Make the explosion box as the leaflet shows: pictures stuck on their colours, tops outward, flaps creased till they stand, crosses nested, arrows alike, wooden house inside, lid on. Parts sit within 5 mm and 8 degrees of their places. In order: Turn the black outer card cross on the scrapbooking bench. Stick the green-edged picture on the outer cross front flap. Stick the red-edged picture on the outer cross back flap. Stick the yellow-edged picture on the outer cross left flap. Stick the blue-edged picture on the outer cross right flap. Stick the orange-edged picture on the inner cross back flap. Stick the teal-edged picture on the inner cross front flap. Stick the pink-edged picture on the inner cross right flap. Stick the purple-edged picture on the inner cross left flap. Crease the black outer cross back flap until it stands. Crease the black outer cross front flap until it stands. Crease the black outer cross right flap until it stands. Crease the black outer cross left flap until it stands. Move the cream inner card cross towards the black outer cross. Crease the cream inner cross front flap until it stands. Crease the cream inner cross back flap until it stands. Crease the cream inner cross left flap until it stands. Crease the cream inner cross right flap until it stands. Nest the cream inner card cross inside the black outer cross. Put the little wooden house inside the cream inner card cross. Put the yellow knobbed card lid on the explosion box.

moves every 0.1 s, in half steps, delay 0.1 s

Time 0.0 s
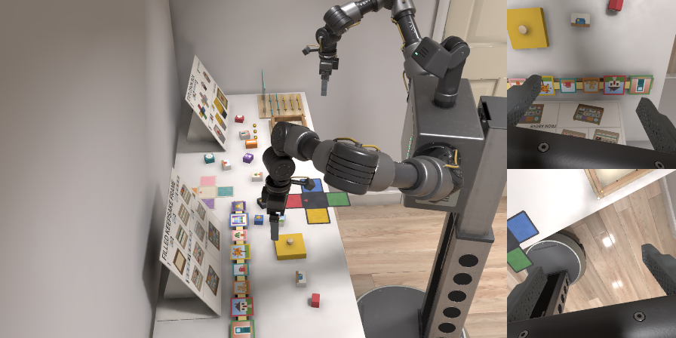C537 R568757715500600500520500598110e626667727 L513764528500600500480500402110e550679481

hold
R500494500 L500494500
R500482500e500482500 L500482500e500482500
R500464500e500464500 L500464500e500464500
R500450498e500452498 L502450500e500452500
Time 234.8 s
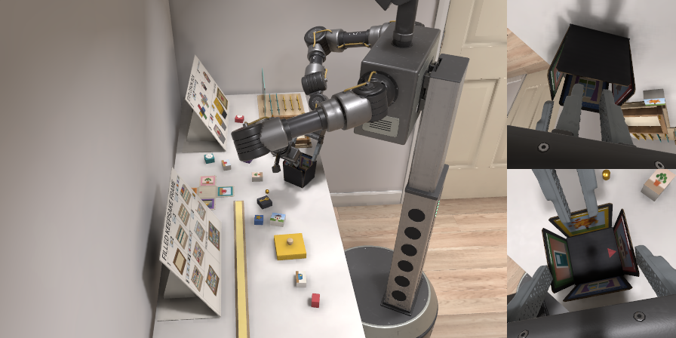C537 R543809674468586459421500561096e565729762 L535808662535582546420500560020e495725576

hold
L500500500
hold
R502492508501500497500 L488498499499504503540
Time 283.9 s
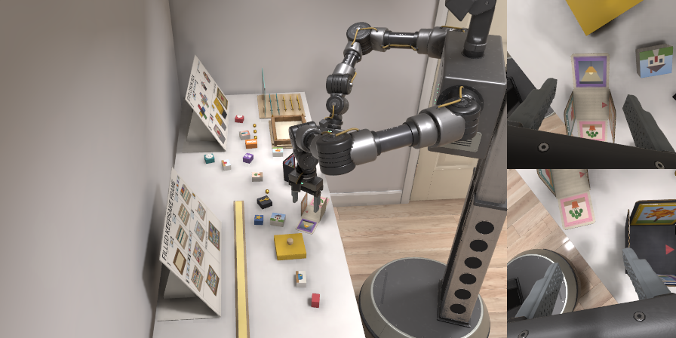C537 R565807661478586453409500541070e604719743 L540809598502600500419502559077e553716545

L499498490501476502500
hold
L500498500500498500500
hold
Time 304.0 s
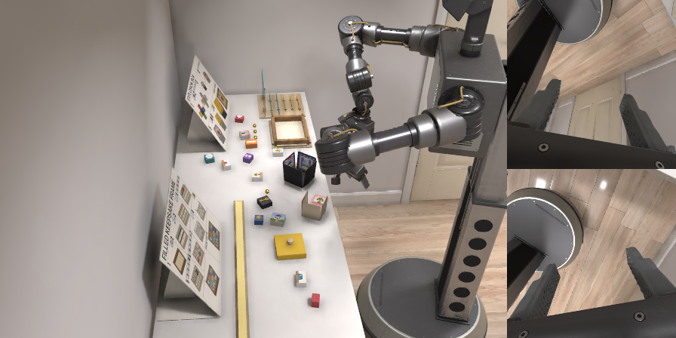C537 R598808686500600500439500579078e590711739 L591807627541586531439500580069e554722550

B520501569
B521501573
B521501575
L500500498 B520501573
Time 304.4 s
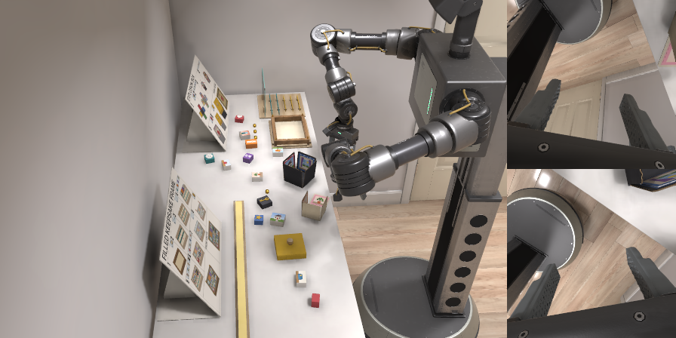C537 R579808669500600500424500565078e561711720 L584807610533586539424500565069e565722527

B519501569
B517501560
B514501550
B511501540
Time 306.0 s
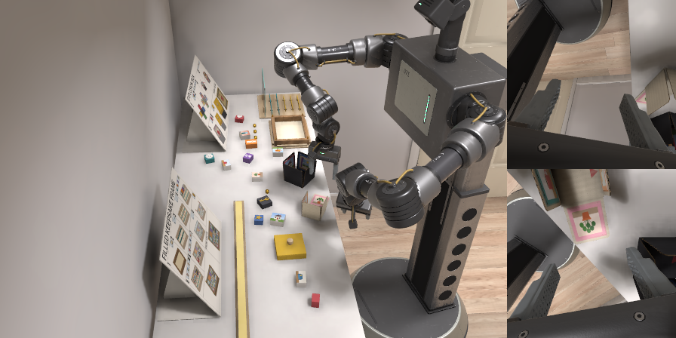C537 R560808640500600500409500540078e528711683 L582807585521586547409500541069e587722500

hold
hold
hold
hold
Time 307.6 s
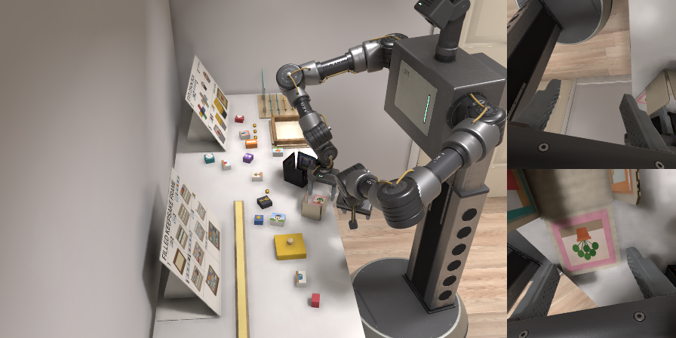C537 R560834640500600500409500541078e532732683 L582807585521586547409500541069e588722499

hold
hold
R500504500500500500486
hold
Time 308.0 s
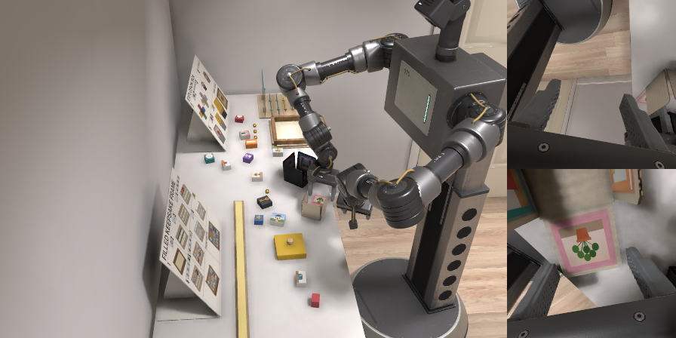C537 R560835640500600500409500541077e532732684 L582807585521586547409500541069e588722499

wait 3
R500504500500500500496
hold
hold
R500496500512500495500
R500488500524500490500
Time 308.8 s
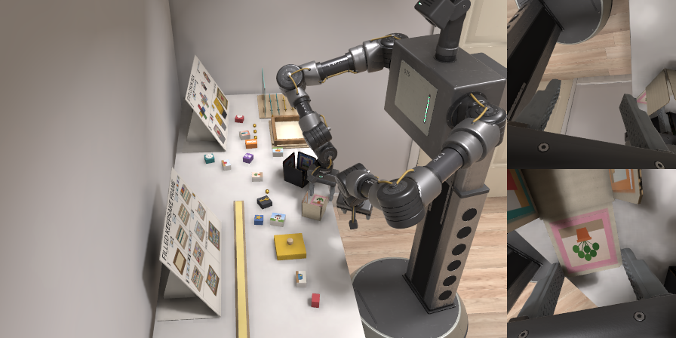C537 R560835640500600500409500541067e532732684 L582807585521586547409500541069e588722499

R499480498533500486500
R499478496535500485500
R500476494538500483500
R500478494538500483500e518480403
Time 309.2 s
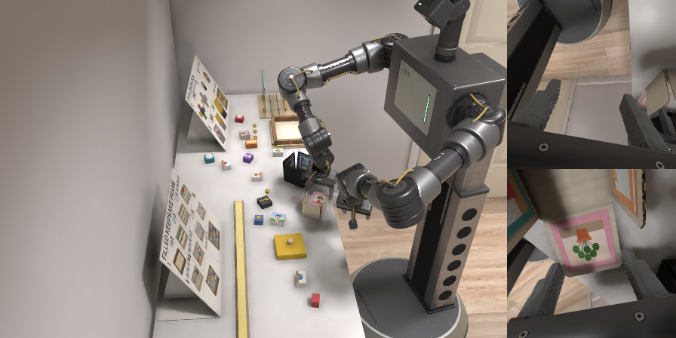C537 R560831640509598520409500541066e532729671 L582807585521586547409500541069e588722499

R498478493538500483500e525472393
R496480493538500483500e535472389
R494480490538500483500e544490394
R495482488535500485500
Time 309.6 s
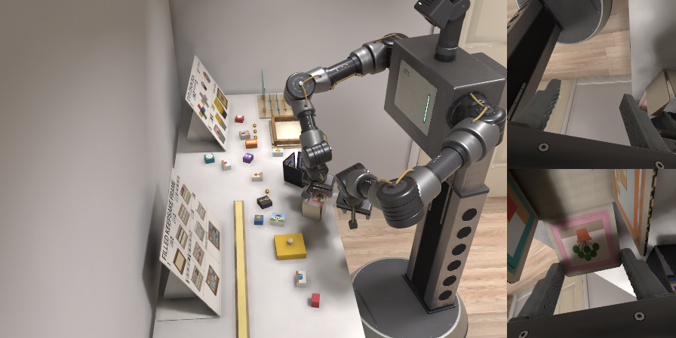C537 R559827638520587545409500541066e537724650 L582807585521586547409500541069e588722500

R498488491523500492500
hold
hold
hold
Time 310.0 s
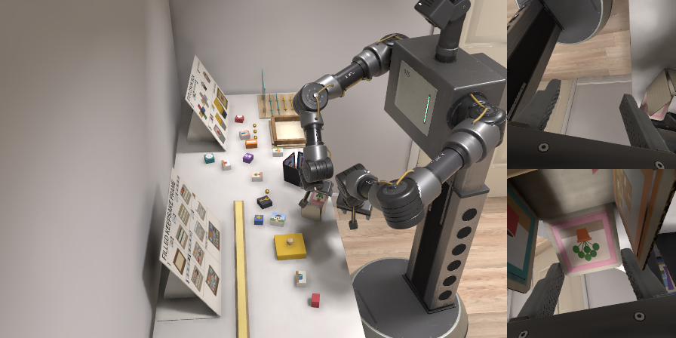C537 R559825636526577559409499541066e544726637 L582807584521586547409500541069e588722499

hold
hold
R500500500
R500500500500500500511
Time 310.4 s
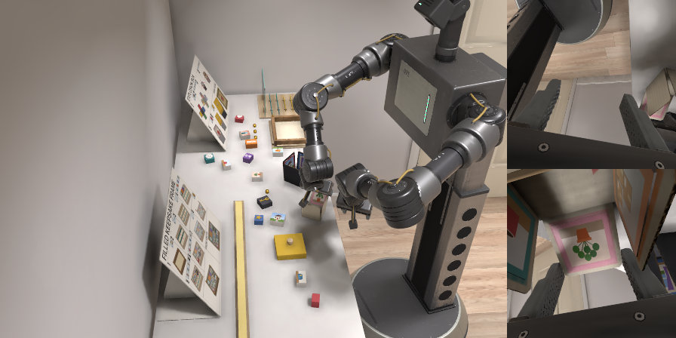C537 R559825637526577559409499541066e544726637 L582807585521586547409500541069e588722499

hold
hold
hold
R501500502
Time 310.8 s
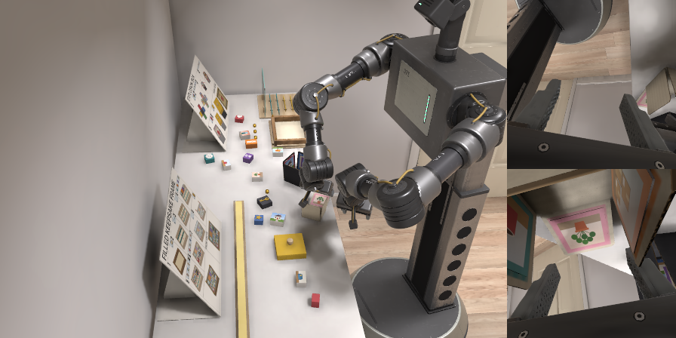C537 R559825637526577559409499541077e544726637 L582807585521586547409500541069e588722499

R502500507491500504500
R503500511481500507500 L497500503
R505500518470500512500 L485500517
R507500521460500518500 L468502535
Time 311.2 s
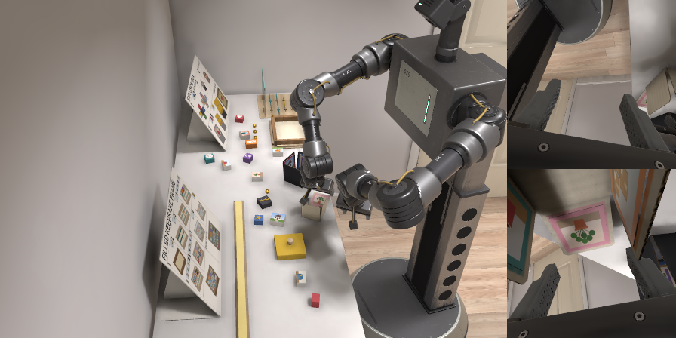C537 R559825638523581554409499541077e541724643 L582807584521586547409500541069e588722500

R510498524452500522500 L445506557
R510496524449500521500 L428508574
R511494522451500520500e473502629 L417510585
R509494519458500517500e486518619 L409510589
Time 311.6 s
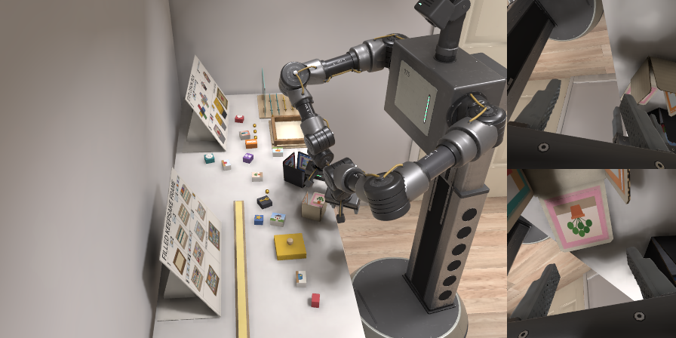C537 R561824642510596526409499540077e531719666 L572809595521586547409500541069e580723511

R508496515470500512500 L415508583
R506496510479500509500 L427508571502498501500
R503498503488500505500 L449512550
L467512530
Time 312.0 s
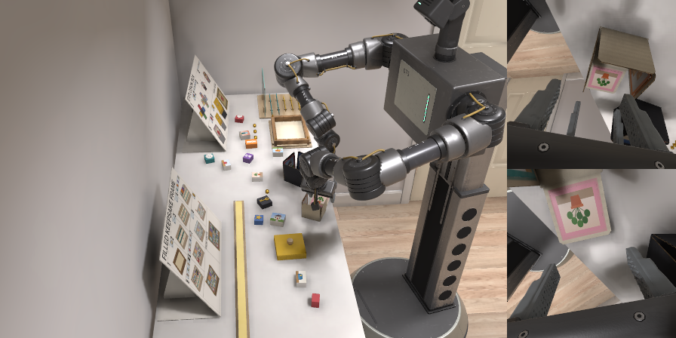C537 R563823646501600501409500541077e529722685 L554811612522586547409501541069e570725531

L484508512
hold
L500500500
hold
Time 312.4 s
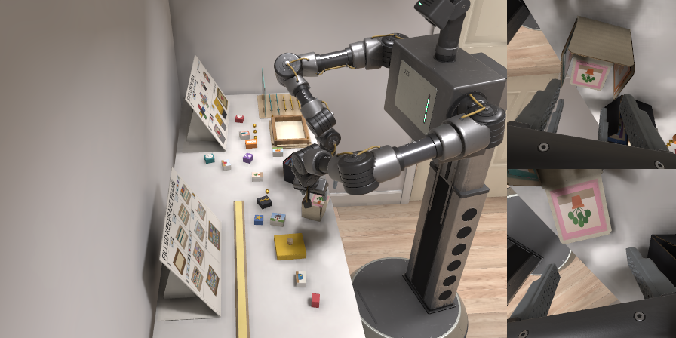C537 R563823645500600500409500541077e529722686 L550812616521585547408500540069e568726537

hold
R501522498500500500460 L499506498
R502542494501500498460 L499510496500502500500
R501552496501500498460 L498512493
R501546498500500500460 L498510493
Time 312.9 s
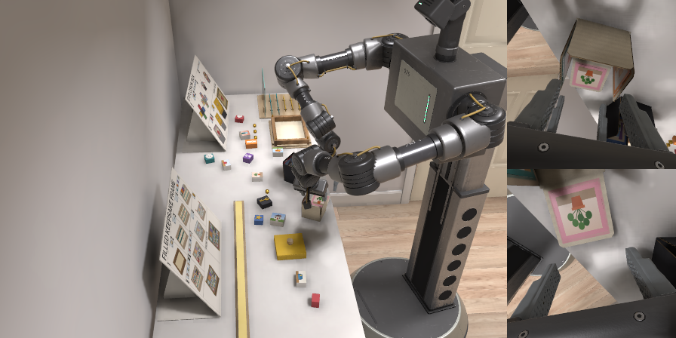C537 R563826645500600500409500541076e530726686 L550813616521585547408500540069e568727537

R502528501499500502465
L501502498
R500500500
R499500498 L500500500
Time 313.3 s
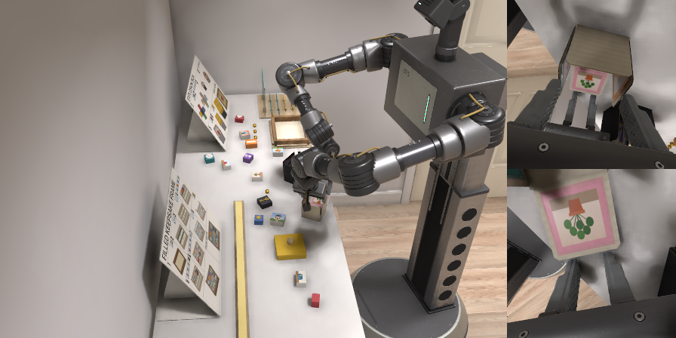C537 R563834645500600500409500541021e531731686 L550815615521585547409500541069e569727537

R496500493
R495498488 L500502500
R495496488 L500508500
R498494491 L500512500
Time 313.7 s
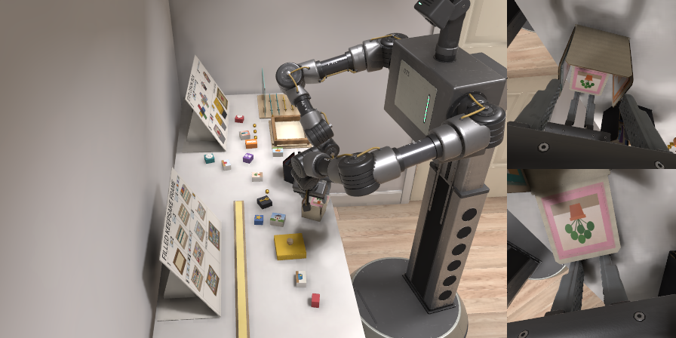C537 R562834644500600500409500541020e531731685 L549815615521585547409500541069e569728537

R496482491 L502510501
R494468486 L502508501498500499500
R489460478500500500500e491462479
R486460469 Le496496507
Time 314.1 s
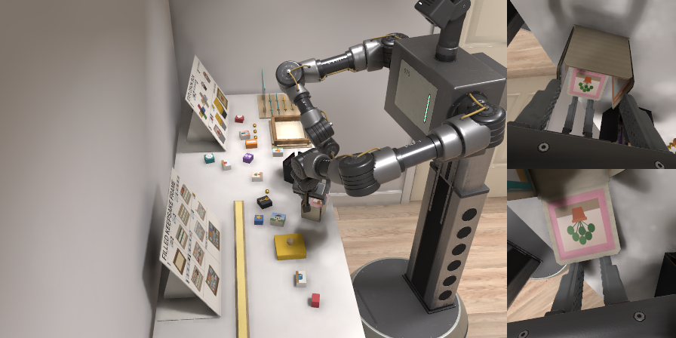C537 R562831642500600500409500541020e531728684 L549816615521585547409500541069e569728538

R479468455493500504500
R476476446484500506500
R476482446475500510500
R476484450467500514500
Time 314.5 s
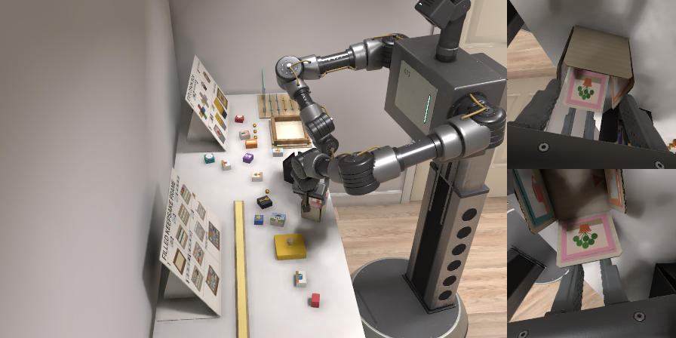C537 R559824635498600497409500541020e530722680 L549816615521586547409500541069e568727538

R476492450465500515500
R475504448465500515500
R476522450464500517500
R481530455462500517500e525570569
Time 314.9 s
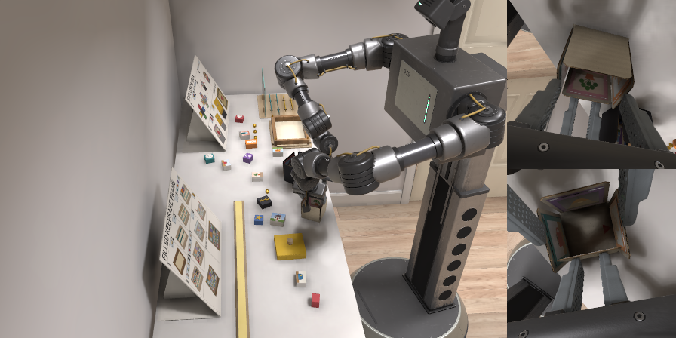C537 R553822623488595472409500541020e530727689 L549816615521586547409500541069e568727538

R486532469465500515500
R488528482469500514500
R494518492481500509500
R497510497491500504500
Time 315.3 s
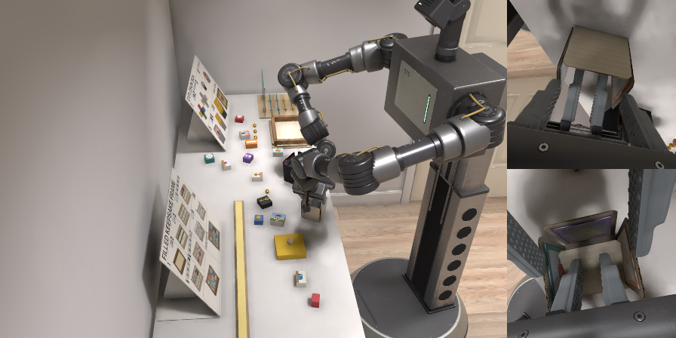C537 R550828615478585451409500541020e536741702 L549816615521586547409500541069e568727538

hold
hold
hold
hold
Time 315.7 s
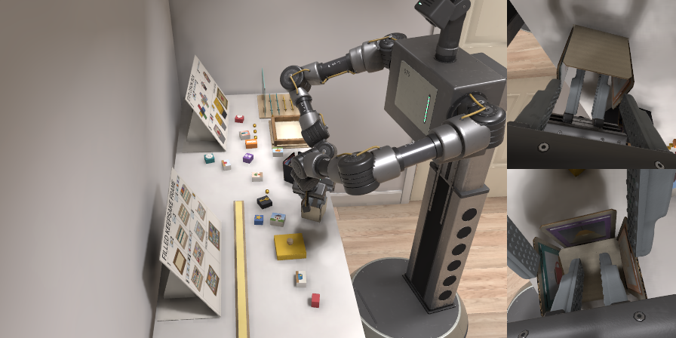C537 R549829615477582448409500541020e538744705 L549816615521586547409500541069e568727538

hold
hold
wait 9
R499500498
hold
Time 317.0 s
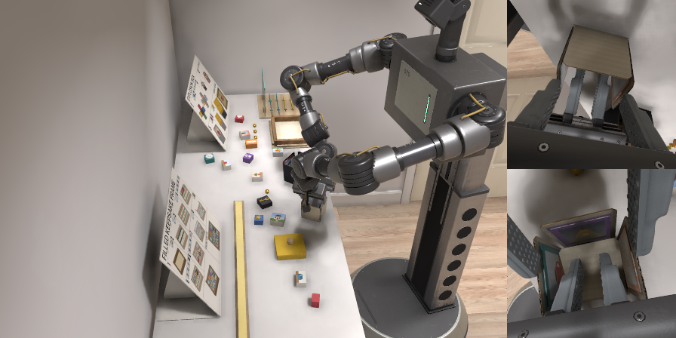C537 R550829615477582448409500541020e538744705 L549816615521586547409500541069e568727538

hold
hold
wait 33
R498498499
R499490502
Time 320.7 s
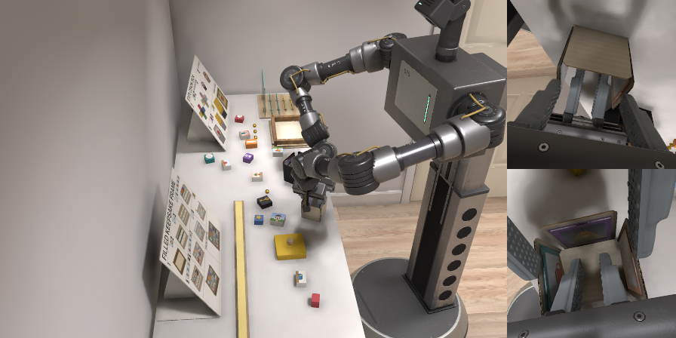C537 R550829615477582448409500541020e538744705 L549816615521586547409500541069e568727538

R501478504
R505462514
R507450519
R507446519
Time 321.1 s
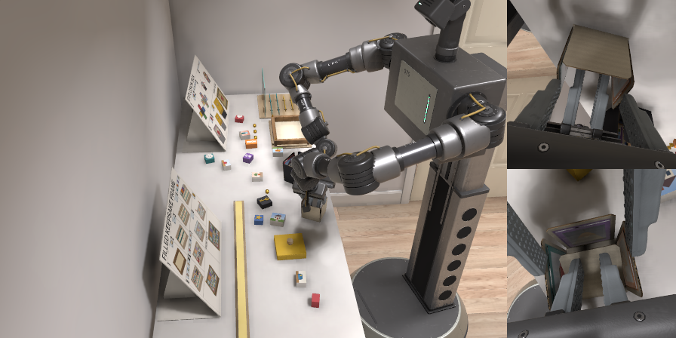C537 R550824616477582448409500541020e537741706 L549816615521586547409500541069e568727538

R505450512e485456500
R503470505
R502494501
R501510502500502500500
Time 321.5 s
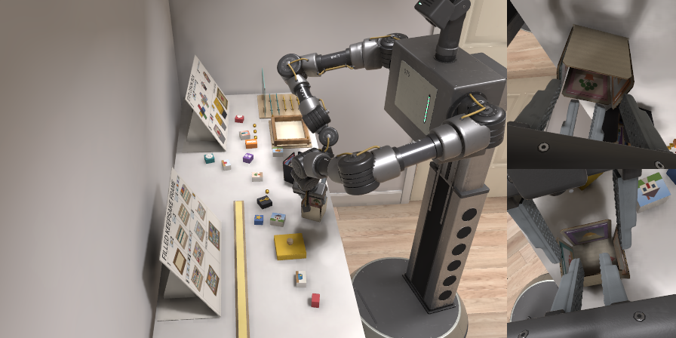C537 R551815619477582448409500541020e534733708 L549816615521586547409500541069e568727538

R502512507
R506508514
R509502521
R508500517
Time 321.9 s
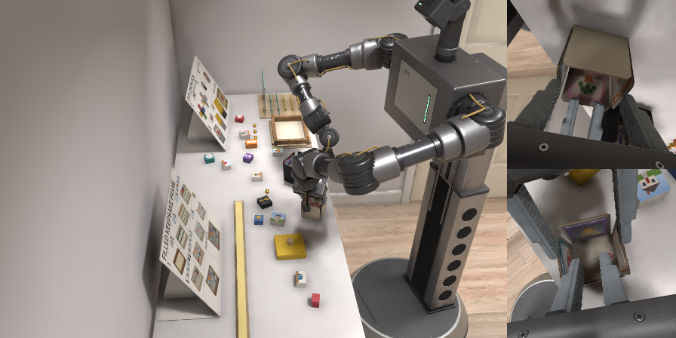C537 R552816620476582448409500542020e535735710 L549816615521586547409500541069e568727538

R502498509 L502504499
R499486502 L502492499
R499474498 L502480499
R499478498 L500480500
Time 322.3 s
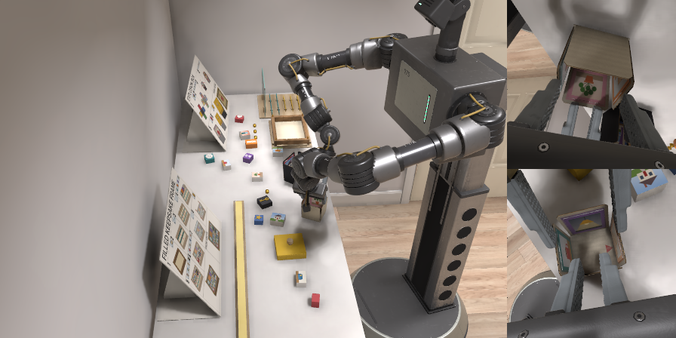C537 R553815623476582448409500542020e536735712 L549815615521586547409500541069e568727538

R501490498
hold
hold
hold
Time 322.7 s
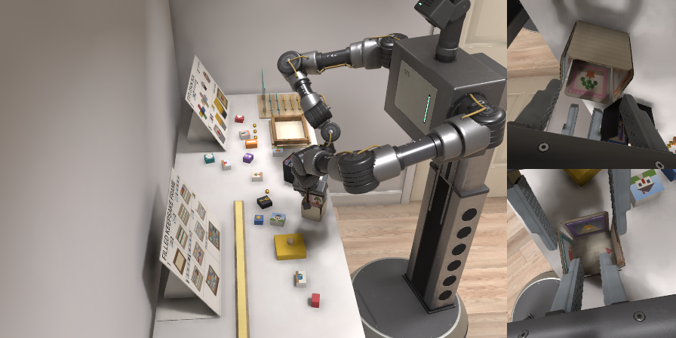C537 R553812622476582448409500542020e535732711 L549813615521586547409500541069e568725537

R500498500507488506540 L505484483498500501500
R501496498513472514540 L510464463493500504500
R499494496518456524540 L516446434488500507500
R499496496525444530540e480462453 L525436409486502506500
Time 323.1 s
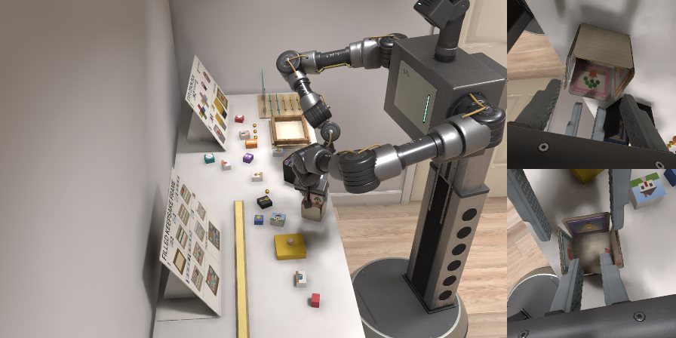C537 R553812622477583449406495533028e534730709 L550810612520587545409500541069e569722534

R500494494528434533540 L526428391481500507500
R498494493530428533540 L528426383479500509500
R497494495530424533539e485452442 L531424380477500508500e541410426
R497494497529424531500 L531422380477500508500e546408432
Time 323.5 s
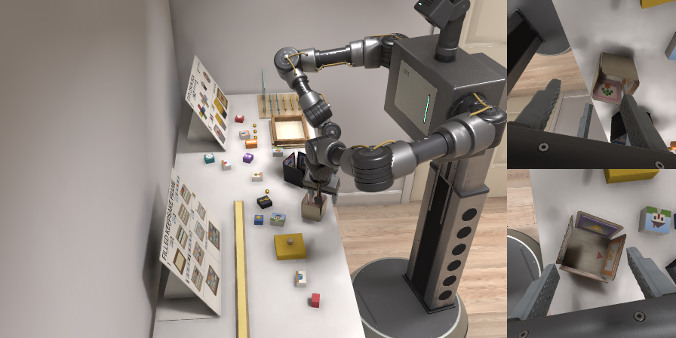C537 R552811621480587455406471485086e530723699 L555795591514593533409500541069e574708518

R499494498529422529500 L531420380477500508500e553412434
R499494498529420529500 L529420379479502509500e561418436
R499492496528418526500 L529422379479502509500e566422441
R497492495527418524500 L529422379477500508500e571426447
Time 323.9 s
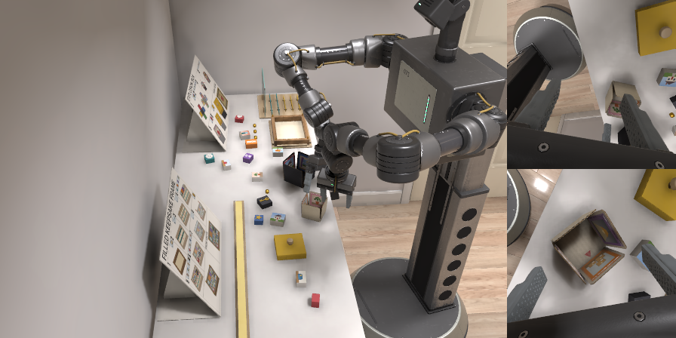C537 R552810621483592463438461432110e528713688 L562779566508598519409499541069e585690503

R499494496525418521500 L528428390478500506500e571430453
R499494496523418521500 L524436403482500505500e569428469
R497492495524416519500 L518450426486500505500e555440480
R497492497522414517500 L512466449489500503500
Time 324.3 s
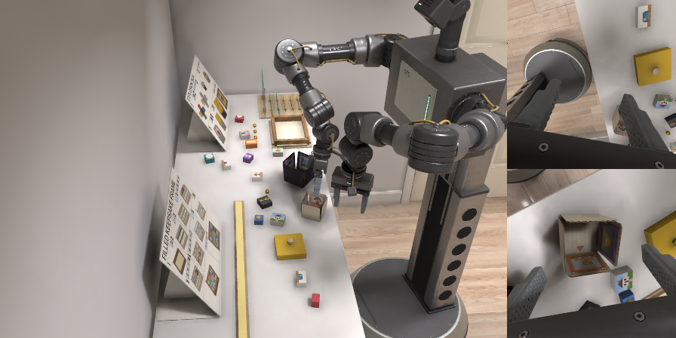C537 R552808619487595472494471404110e528706679 L567764544502600505409500541069e600675493

R497494497521416514500 L507484475
R497494497522414512500e505482474 L501494490
R499494496520414510500e504490478
R497492495518414509500
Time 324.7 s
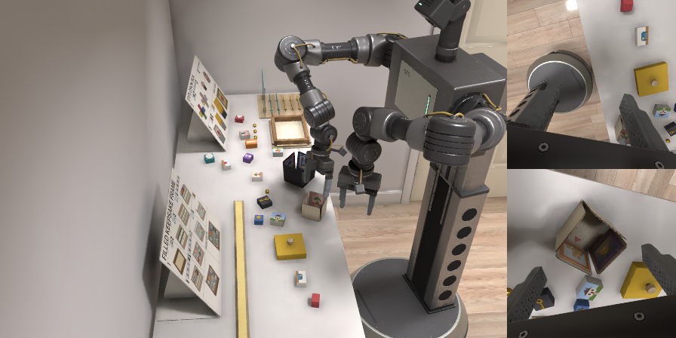C537 R551807619491598481554488417110e529701672 L569760537500600500409500541069e605670492

R499492496517412507500
R499494496517414505500
R499492496515414504500
R497492495514416502500e507486475
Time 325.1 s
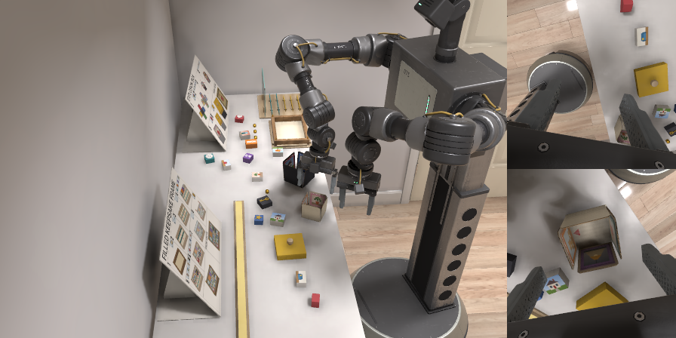C537 R551806618496599489593500464110e531697667 L569760537500600500409500541069e605670492

R499494498513424499500e505498481
R499494498511434499500
R499496498509448498500
R499496498507462498500
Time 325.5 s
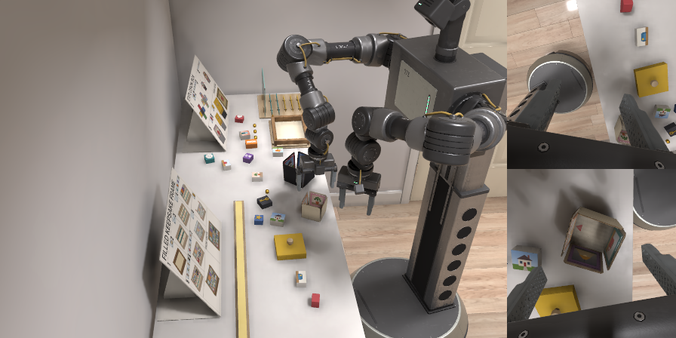C537 R550804617499600497598502519110e532695662 L569760537500600500409500541069e605670492

R501498498502480499500 L502500501
R500498500
hold
R499500502500500500500
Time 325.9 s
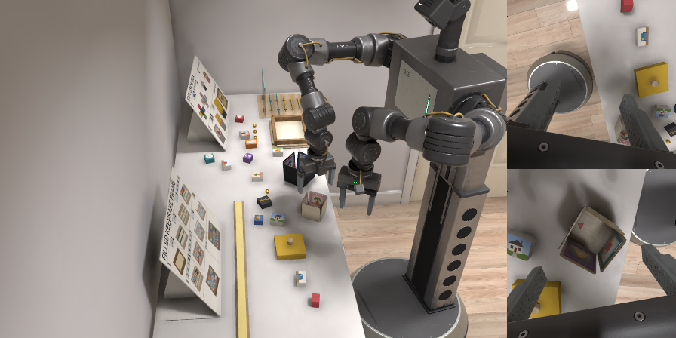C537 R550804616500600500593500536110e533694660 L569760537500600500409500541069e605670492

hold
hold
R502520499
R502540499502500501500
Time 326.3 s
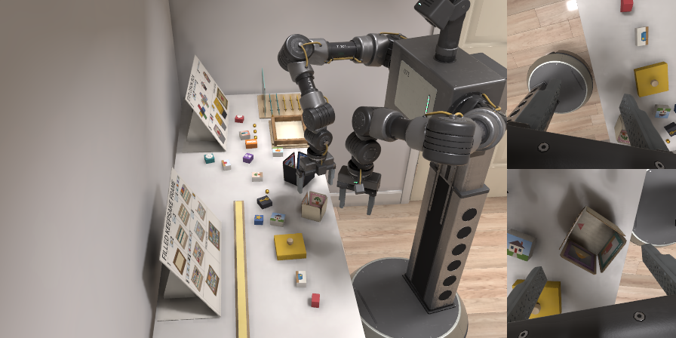C537 R550804617500600500593500536110e533694660 L569760537500600500409500541069e605670492

R502548501e498554493
R500544500500500500493e493558509
R500554500
R499560502500502500500
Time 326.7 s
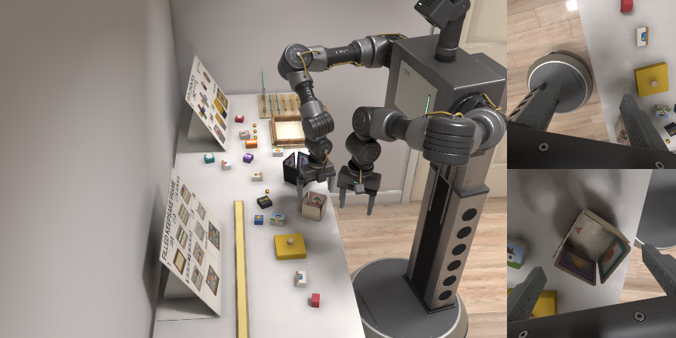C537 R551812616500600501593500536110e532704659 L569760537500600500409500541069e605670492

R501542502
hold
hold
R500498500500500500488
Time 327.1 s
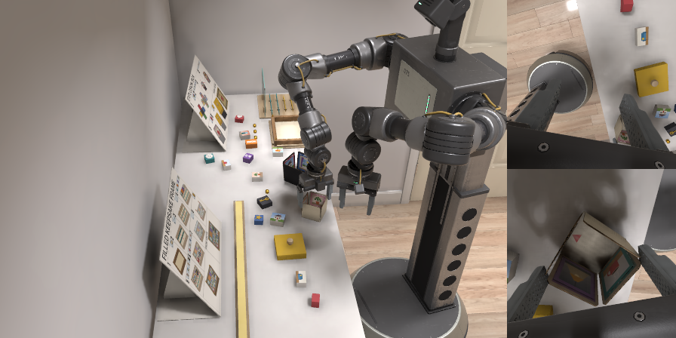C537 R551821617500600501593499536103e532711659 L569760537500600500409500541069e605670492

hold
R500500500
hold
R500500500500500500494
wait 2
R500478500
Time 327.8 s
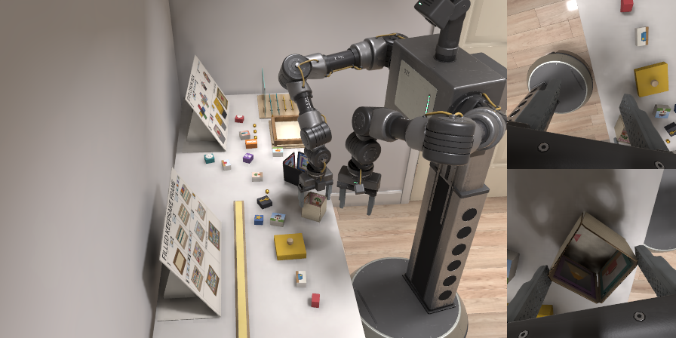C537 R550821617500600501593499536096e532711659 L569760537500600500409500541069e605670492

R500452500
R500422500
R498404506500500500500
R483394522500504500500
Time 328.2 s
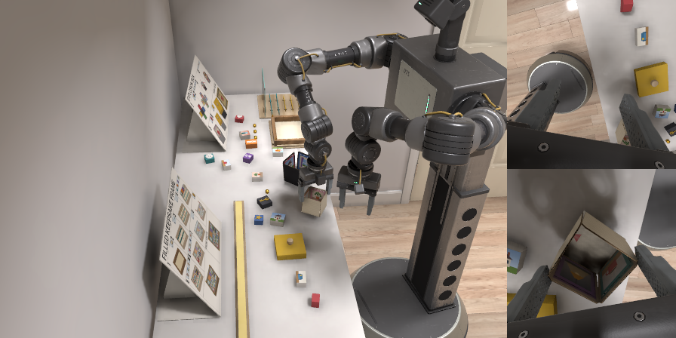C537 R550812617500600501593500536096e532704660 L569760537500600500409500541069e605670492

R465404546500506500500
R441438573500510500500
R424472595501512498500e494468606
R418494604501514498500
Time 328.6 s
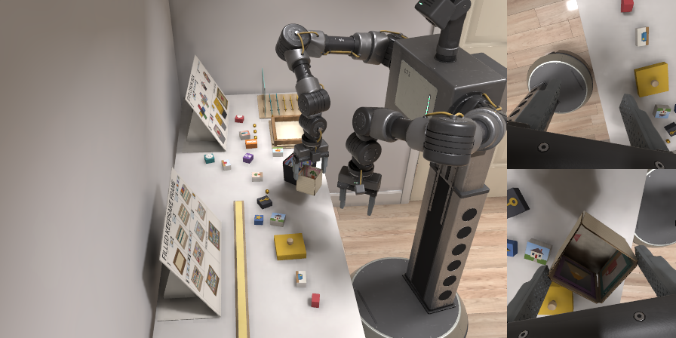C537 R544793625499600500595500532096e531689674 L569760536500600500409500541069e605670492

R416496603500514500500
R416498603500514500500
R421498599502512501500e508514598
R427498592501512502500e511514582
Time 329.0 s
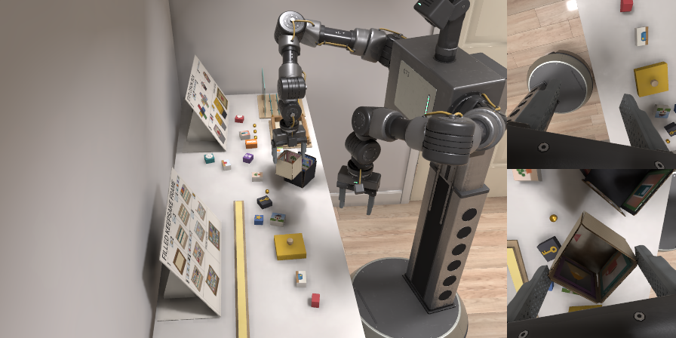C537 R526792646501600500598499522096e531687696 L569760537500600500409500541069e605670492

R437498578501510502500e511512565
R451498559500508500500e509504542
R469500539500506500500
R485498519
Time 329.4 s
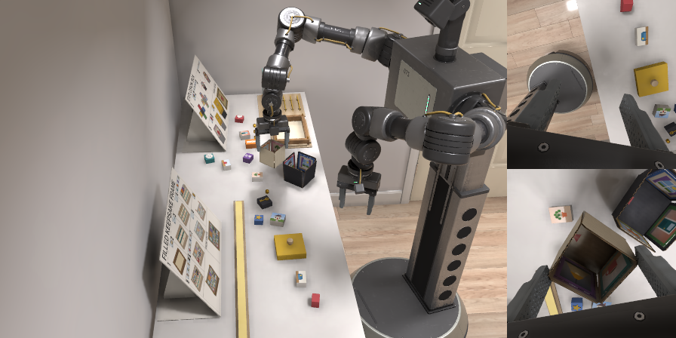C537 R513792663501600500599499515096e533690711 L569760537500600500409500541069e605670492

R496498505 L501500498
hold
hold
hold
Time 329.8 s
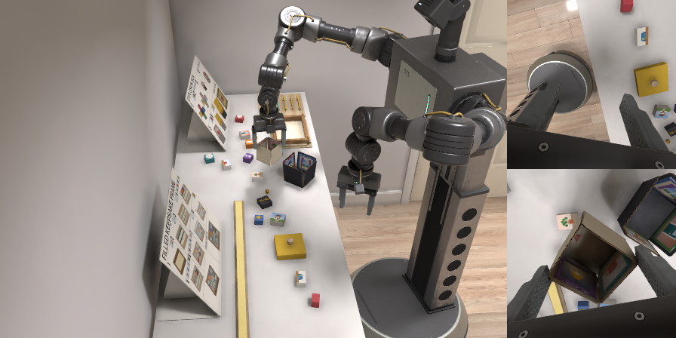C537 R511792665500600500599500514096e533690712 L569760537500600500409500541069e605670492

R526502505
R556502509500498500500
R589502514
R612506516501496498500e510518538
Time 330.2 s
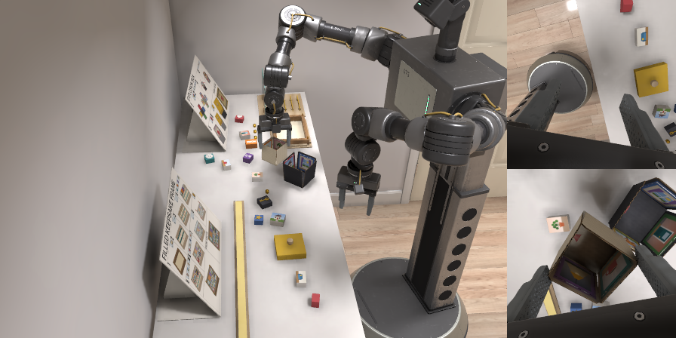C537 R516792666500600500599500514096e534690715 L569760537500600500409500541069e605670492

R609512517501496498500e508528531
R595522516
R558540508
R524558502
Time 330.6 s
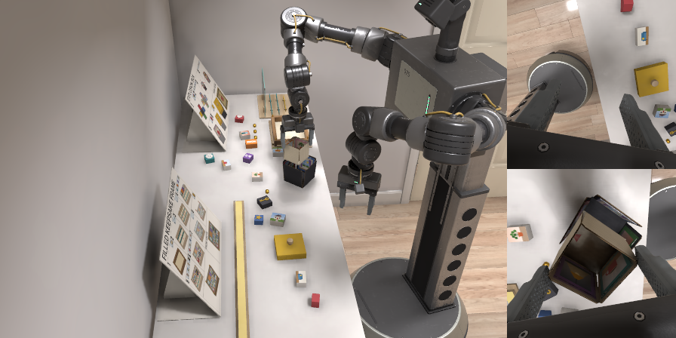C537 R539795670500600500599500516096e536694721 L569760537500600500409500541069e605670492

R506566500
R502564501
R499550502
R500538500
